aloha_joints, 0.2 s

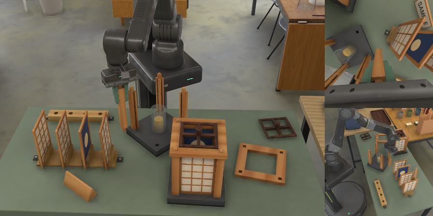R joints 37 35 81 0 65 -38, 425 -362 218, 0 0 -100, 1 -100 0, 22. Torso joints 479. Base. Camera 1502 -703 1013, -73 34 -60, 43 90 -2
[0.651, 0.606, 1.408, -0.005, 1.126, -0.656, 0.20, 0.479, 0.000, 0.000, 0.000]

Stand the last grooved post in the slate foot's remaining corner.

[0.553, 0.631, 1.380, 0.000, 1.130, -0.666, 0.00, 0.479, 0.000, 0.000, 0.000]
